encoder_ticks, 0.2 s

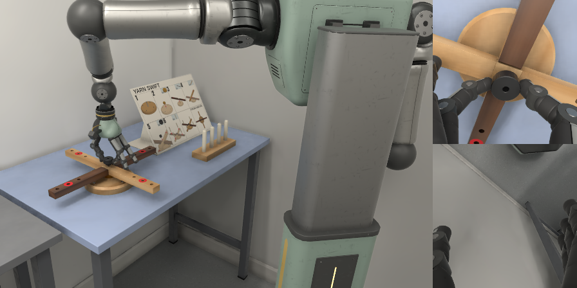R joints -15 2 -2 123 6 -108 -93, 366 -237 905, 1 0 -100, 0 100 0, 126, tips 0 -75 145, 23 74 147, 0 74 147, -23 74 147. L joints 55 92 -88 96 -57 -3 -24, 325 591 922, 0 0 -100, 47 88 0, 27, tips 0 24 144, 23 -78 145, 0 -21 146, -23 -89 140. Torso joints 884. Base. Camera -853 467 1477, 90 -19 -39, -18 -98 5
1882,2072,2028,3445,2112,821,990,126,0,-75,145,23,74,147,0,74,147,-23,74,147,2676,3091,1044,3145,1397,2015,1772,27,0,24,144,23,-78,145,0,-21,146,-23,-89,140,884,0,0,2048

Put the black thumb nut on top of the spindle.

1883,2072,2028,3444,2112,821,989,126,0,-75,145,23,74,147,0,74,147,-23,74,147,2662,3092,1058,3149,1403,2014,1486,13,0,8,139,23,-78,145,0,0,138,-23,-89,140,884,0,0,2048
